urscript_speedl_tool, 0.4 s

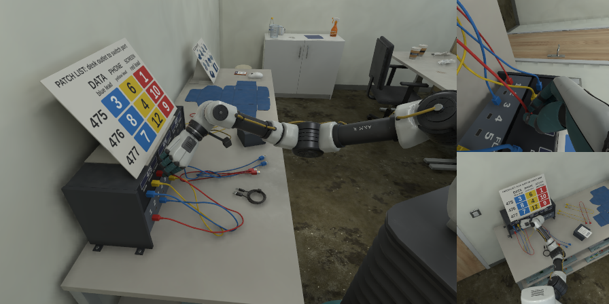R -191 499 595, -71 70 4, -7 -1 -100, 0, tips 17 38 125, 16 55 126, 7 43 70, -10 41 63, -21 39 56. Base. Camera 683, 0 58 81, 100 0 0

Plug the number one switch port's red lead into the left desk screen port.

speedl(in_tool([0.009, 0.002, -0.035, 0.00, 0.00, 0.00]), a=5)
rq_move(215)
set_thumb([-0.002, -0.027, 0.003])
set_index([-0.002, 0.037, 0.000])
set_middle([0.000, 0.000, 0.006])
set_ring([0.000, 0.000, 0.002])
set_little([-0.002, 0.000, 0.003])
set_base([0.000, 0.000, 0.000])
